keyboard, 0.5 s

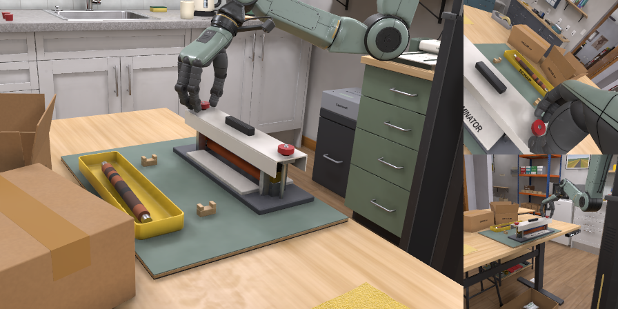R -48 293 1090, -1 100 0, -71 0 -70, 38, tips 19 28 149, 31 85 150, 8 84 150, -13 48 80. Base. Camera 421, 2 36 93, 100 -5 0

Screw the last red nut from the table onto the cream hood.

> q44 x12 thumb 0 6 0 index 0 -8 0 middle 0 -7 0
